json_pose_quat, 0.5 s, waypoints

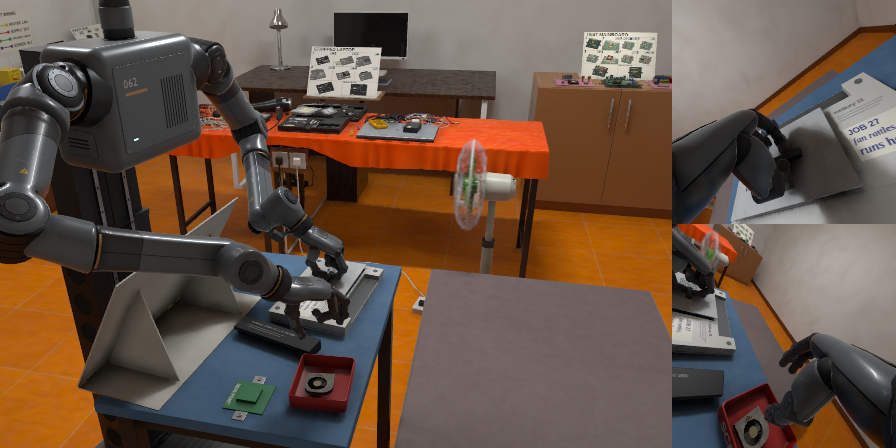R 551 -91 909, 13 16 -98, 59 78 21, 59, tips 17 9 124, 27 84 125, 6 85 125, -13 40 67. L 413 209 818, 7 2 -100, -94 -32 -8, 0, tips 17 -34 108, 25 -57 109, 6 -45 64, -13 -42 57. Base. Camera 1025 -910 1558, -42 80 -42, 89 46 -2
{"right": {"position": [0.551, -0.091, 0.909], "rotation": [0.036, 0.317, 0.943, 0.098], "gripper": 0.059, "thumb": [0.017, 0.009, 0.124], "index": [0.027, 0.084, 0.125], "middle": [0.006, 0.085, 0.125], "ring": [-0.013, 0.040, 0.067]}, "left": {"position": [0.413, 0.209, 0.818], "rotation": [0.030, -0.813, 0.581, -0.024], "gripper": 0.000, "thumb": [0.017, -0.034, 0.108], "index": [0.025, -0.057, 0.109], "middle": [0.006, -0.045, 0.064], "ring": [-0.013, -0.042, 0.057]}, "base": [0.000, 0.000, 0.000]}

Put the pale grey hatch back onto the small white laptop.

{"right": {"gripper": 0.060, "thumb": [0.017, 0.010, 0.124]}, "left": {"position": [0.415, 0.209, 0.809], "rotation": [0.034, -0.812, 0.581, -0.040], "thumb": [0.021, -0.055, 0.096], "index": [0.024, -0.037, 0.095], "ring": [-0.013, -0.041, 0.058]}}
